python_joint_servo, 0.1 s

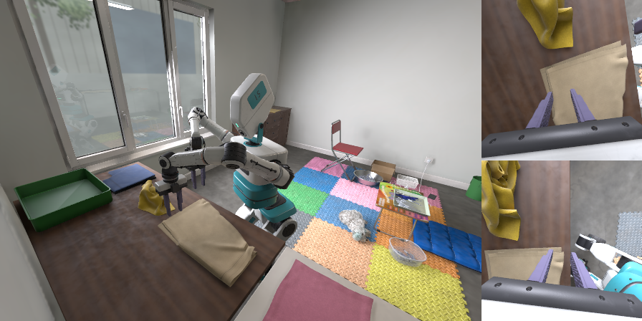R joints 132 34 -117 123 -61 72 -28, 340 -125 861, 0 0 -100, -97 -25 0, 45. L joints 124 7 -127 75 -48 73 -25, 513 52 863, 0 0 -100, -97 -25 0, 45. Torso joints 207. Base. Camera 613 864 1478, -44 -80 -41, -88 47 3
right.servo_j([2.301, 0.600, -2.041, 2.154, -1.070, 1.258, -0.493])
right.gripper.move(0.045)
left.servo_j([2.161, 0.130, -2.212, 1.316, -0.837, 1.280, -0.437])
left.gripper.move(0.045)
torso.move(0.207)
base.move(0.000, 0.000, 0.000)

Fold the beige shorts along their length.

right.servo_j([2.304, 0.582, -2.052, 2.148, -1.067, 1.243, -0.403])
left.servo_j([2.157, 0.120, -2.217, 1.304, -0.832, 1.277, -0.338])
torso.move(0.206)
